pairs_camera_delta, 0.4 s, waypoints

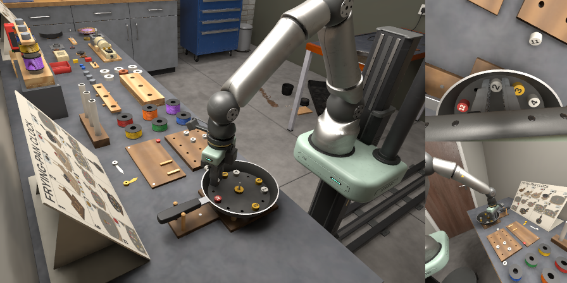R 10 103 817, -7 82 57, 46 -49 75, 18. Camera 600, 6 -82 -57

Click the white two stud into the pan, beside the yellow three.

position x=+0 y=+1 z=+1 rotation rx=+0.1 ry=-0.1 rz=+0.0 grip=+15
